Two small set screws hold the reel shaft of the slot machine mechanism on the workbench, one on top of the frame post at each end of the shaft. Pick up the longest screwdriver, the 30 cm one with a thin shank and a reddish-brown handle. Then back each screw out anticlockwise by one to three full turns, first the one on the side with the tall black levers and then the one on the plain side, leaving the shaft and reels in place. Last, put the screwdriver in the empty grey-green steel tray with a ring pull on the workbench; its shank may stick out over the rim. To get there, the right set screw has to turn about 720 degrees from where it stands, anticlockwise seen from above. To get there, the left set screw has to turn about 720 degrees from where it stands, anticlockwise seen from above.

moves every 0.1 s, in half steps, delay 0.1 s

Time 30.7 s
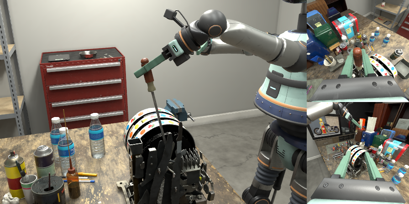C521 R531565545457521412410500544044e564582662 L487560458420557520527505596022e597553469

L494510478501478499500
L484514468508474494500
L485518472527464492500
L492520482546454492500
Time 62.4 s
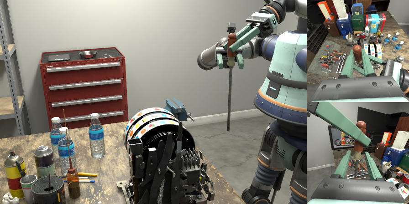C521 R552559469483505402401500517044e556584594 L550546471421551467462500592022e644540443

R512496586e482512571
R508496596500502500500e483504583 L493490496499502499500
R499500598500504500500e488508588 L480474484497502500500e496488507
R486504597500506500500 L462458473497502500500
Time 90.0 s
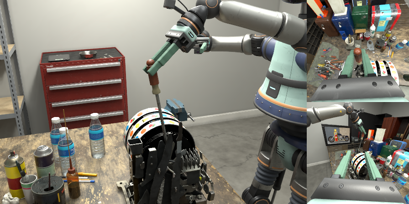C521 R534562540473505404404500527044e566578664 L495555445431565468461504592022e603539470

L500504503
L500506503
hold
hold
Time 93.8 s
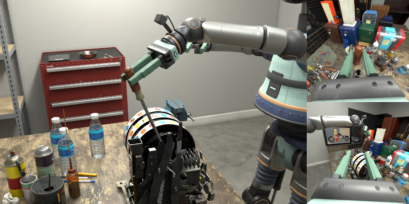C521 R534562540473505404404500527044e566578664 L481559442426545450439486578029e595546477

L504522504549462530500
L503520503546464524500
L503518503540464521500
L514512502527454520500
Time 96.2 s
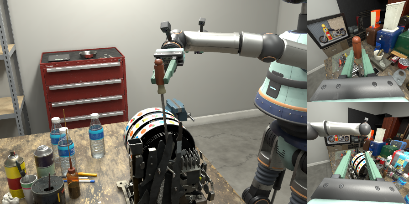C521 R534562540473505404404500527044e566578664 L504560444479527406403503523022e587551495

L567512555514460529500
L554514551516464529500
L541514541515470525500
L523508525510484515500
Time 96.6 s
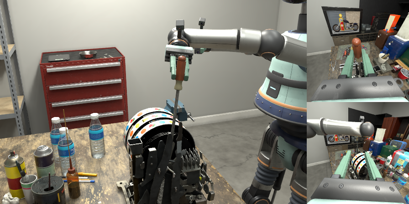C521 R534562540473505404404500527044e566578664 L517562455499531405402483495022e587549498

L509504511504494507500
hold
hold
L497496503499508499500
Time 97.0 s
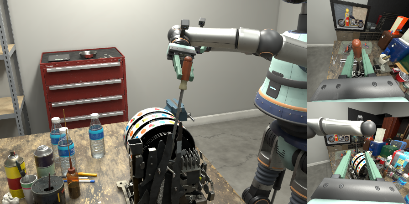C521 R534562540473505404404500527044e566578664 L520563458504535406404476487022e587549499

L496494504496514496500
L497488503497516497500
L496486499498518496500
L480482484502532486500
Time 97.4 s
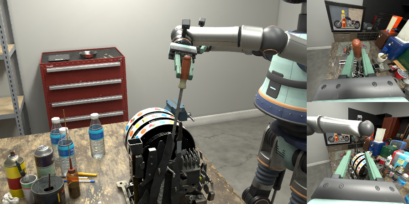C521 R534562540473505404404500527044e566578664 L520562459497532405403478495022e589545495

L464482468508548474500
L459486467508564471500
L464492480504574476500
L470496491501580479500
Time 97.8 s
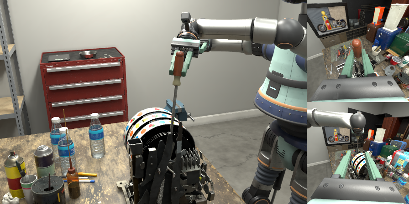C521 R534562540473505404404500527044e566578664 L513558454471538412404493528022e597538481

L476498499499584480500
L483500503498586484500
L492500509500586489500
L499502513497582492500e579530428
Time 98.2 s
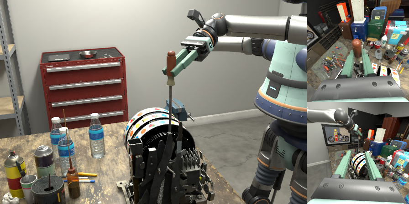C521 R534562540473505404404500527044e566578664 L508558452431544443438505579022e614537459

L505502515494576495500e564524450
L508502521491572495500e548528460
L511500521490566496500e530534471
L512502522489564497500e515538478
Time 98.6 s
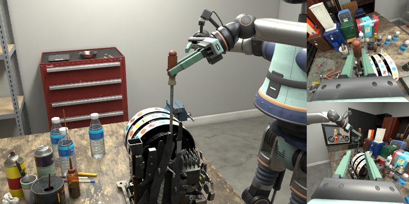C521 R534562540473505404404500527044e566578664 L508558456413547488492510599022e628543447

L516504524486564498500e502534486
L522504526483566498500e491532492
L526506528480572498500e475530501
L535508527479576499500e463518510
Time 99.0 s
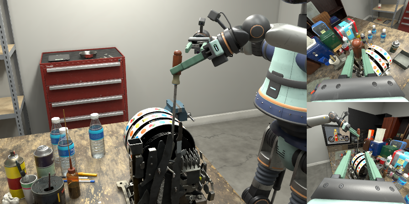C521 R534562540473505404404500527044e566578664 L512559460417550525538520590022e629551443

L546512527476584499500
L554514524472588501500
L556518520470584502500
L553520514470576502500
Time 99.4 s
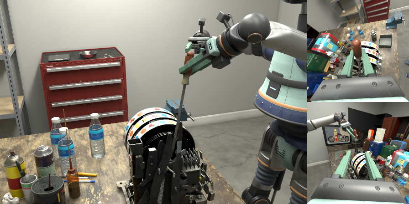C521 R534562540473505404404500527044e566578664 L521561466442557558581532549022e620553447

L543516507475560501500
L531512502482544499500
L516506501490522499500
hold
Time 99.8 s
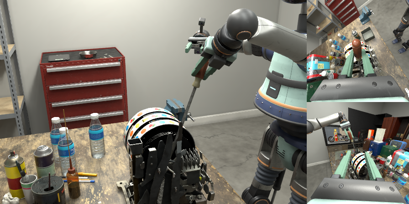C521 R534562540473505404404500527044e566578664 L531565468471568568592538502022e606550459

L501500499497500500500
hold
hold
L496502507
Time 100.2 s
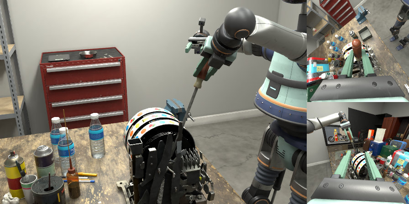C521 R534562540473505404404500527044e566578664 L531565468473569567593538498022e605549461

L493506513
L493512507
L493516499
L497514497
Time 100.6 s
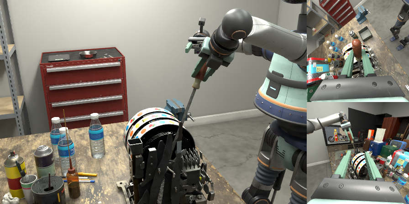C521 R534562540473505404404500527044e566578664 L530566470473569567593538498022e606550460

L503508500
L508504500
L510504498
L510504495
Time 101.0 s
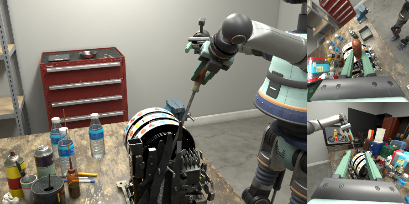C521 R534562540473505404404500527044e566578664 L530568469472569567592539498022e607552457

L507502496
L505500494
L504500496
hold
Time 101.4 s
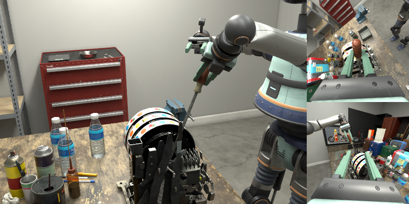C521 R534562540473505404404500527044e566578664 L532569468473569567592539498022e609552456

hold
hold
L499502499
hold
L497504500
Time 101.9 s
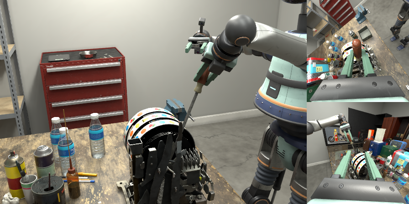C521 R534562540473505404404500527044e566578664 L532569468473569567592539498022e608552456

L499506499
hold
L499504499
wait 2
L479496499507480493500
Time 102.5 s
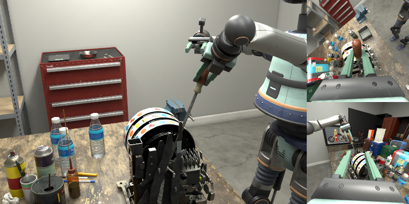C521 R534562540473505404404500527044e566578664 L531569468473569567592539498022e608552456

L456488500515458490500
L440484493521444487500
L432482485522434485500
L424484478522428482500
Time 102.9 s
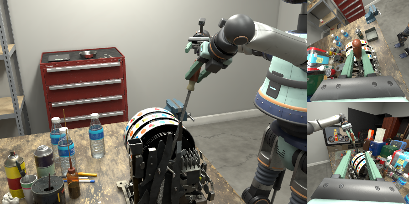C521 R534562540473505404404500527044e566578664 L524566468460565565592533524022e609552456

L423490471521424484500
L424494464518420484500
L431500457517418485500
L439504451515416487500e503472506
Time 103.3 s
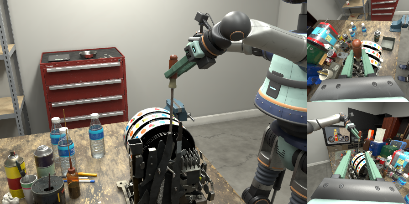C521 R534562540473505404404500527044e566578664 L508562462436561546567515572022e609551456

L449508443512416487500
L459512442511414488500
L469514446507412490500
L480516457500414492500
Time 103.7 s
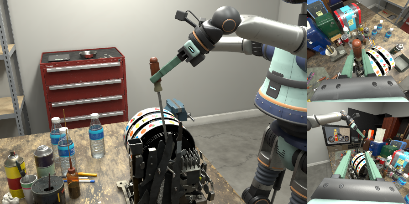C521 R534562540473505404404500527044e566578664 L497562451424564509513502599022e609545459

L491516469493414493500
L505512480487414496500
L517508488483414503500e457490572
L531504499482414510500e457508566
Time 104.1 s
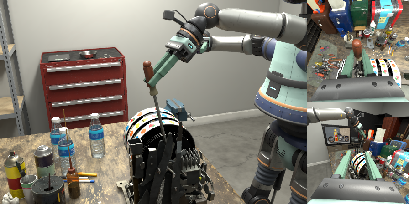C521 R534562540473505404404500527044e566578664 L495562445435566462452504588022e603537472

L541502509482416516500e457522566
L551502518482420522500e461524565
L557504527482426527500e462524563
L559508537482432530500e466532559
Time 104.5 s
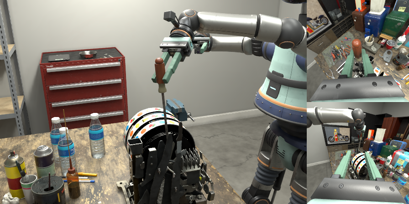C521 R534562540473505404404500527044e566578664 L504561446465553422410505543022e594539486

L559512545483436533500
L556516545484444532500
L551514542488454527500
L535512527495472517500
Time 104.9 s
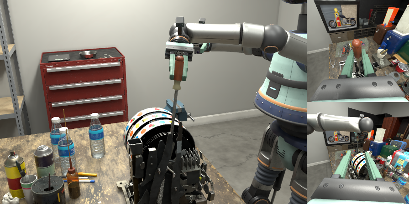C521 R534562540473505404404500527044e566578664 L516562455496536407401484499022e589546498

hold
hold
L500502500501500499500
hold
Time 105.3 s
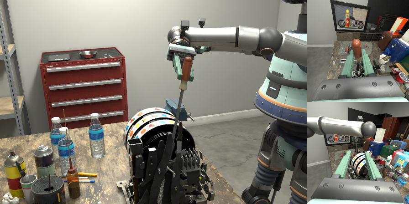C521 R534562540473505404404500527044e566578664 L521563459504533406404476487022e587547501

hold
L499498499500506497500
L496492499498514496500
L497486497498516496500
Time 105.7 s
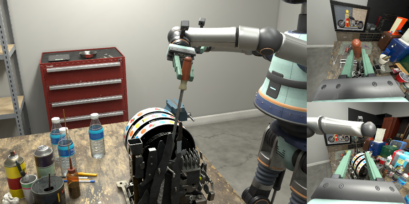C521 R534562540473505404404500527044e566578664 L520563459503533406403477489022e588547500

L497482497498518496500
L480482486502532486500
L464482471509548476500
L460486470509562473500
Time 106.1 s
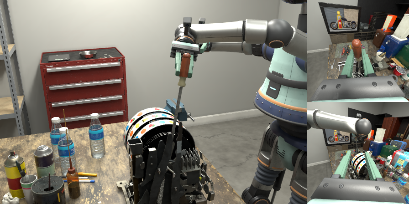C521 R534562540473505404404500527044e566578664 L518560457489533406402483506022e592539492

L464492480504572476500
L470496491501580479500
L476498499501584482500
L483500506500586483500
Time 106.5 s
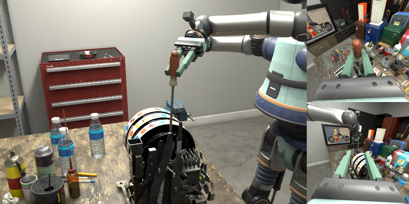C521 R534562540473505404404500527044e566578664 L510558452451541423416499554022e606532473

L490502510498586487500
L498502514497582492500
L505502515494574495500e562534440
L508502518493570496500e548534455
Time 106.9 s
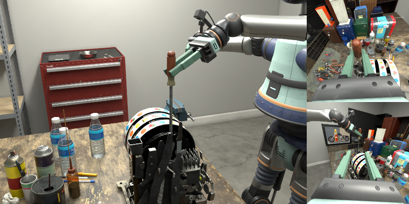C521 R534562540473505404404500527044e566578664 L508558454419547465464507593022e623536453

L511500521491566497500
L512502522489562497500
L513504524486560498500
L519506526483564498500
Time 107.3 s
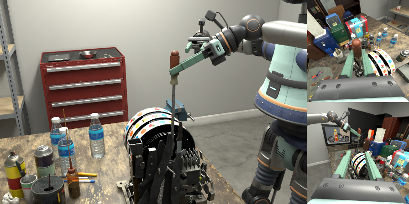C521 R534562540473505404404500527044e566578664 L510558458412548505513514598022e631545445

L523506528482570496500
L532508527480576498500
L542512529476582499500
L552514527473586502500
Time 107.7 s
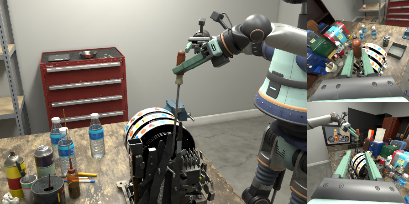C521 R534562540473505404404500527044e566578664 L515560464425553540559524577022e627552444

L556516522470584502500
L556520517470578502500
L546520510473566499500
L534516505479550499500
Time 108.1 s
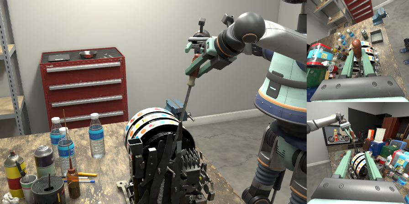C521 R534562540473505404404500527044e566578664 L526564468457562565590537524022e615553451

L520508502487528499500
L508502500493510499500
hold
hold
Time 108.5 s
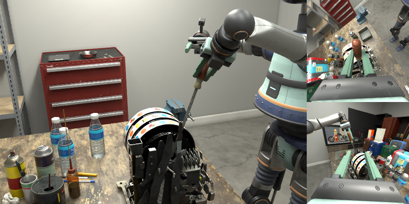C521 R534562540473505404404500527044e566578664 L531566469473569567593537498022e607550458

L492504500
L484510502
L487512502
L496510499
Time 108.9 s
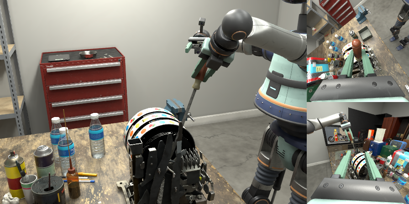C521 R534562540473505404404500527044e566578664 L530567469473569567593537498022e605550461

L503508497
L506506500
L508506500
L508506497
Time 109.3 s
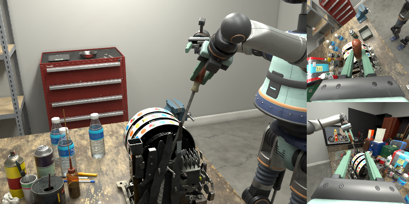C521 R534562540473505404404500527044e566578664 L530568469473570566592538498022e606551459

L508506494
L505502494
L504502496
L503502497
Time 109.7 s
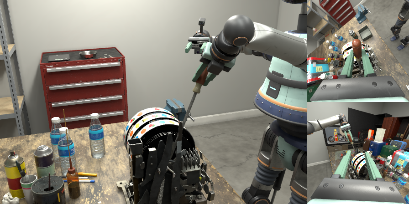C521 R534562540473505404404500527044e566578664 L531569468473569567592539498022e608552457

hold
hold
hold
L480494501507480493500
L458486501515458490500
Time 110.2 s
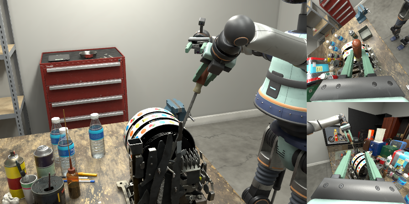C521 R534562540473505404404500527044e566578664 L531569468473569567592539498022e608552456

L440482493519444485500
L432480485522436485500
L427484478521430484500
L423488471521424484500
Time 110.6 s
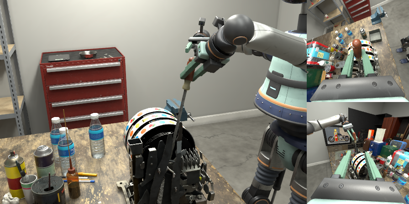C521 R534562540473505404404500527044e566578664 L520565467454563563589529536022e608552456

L425494465518420484500
L431498460517418485500
L441504449517416485500e504474507
L449508443515414487500
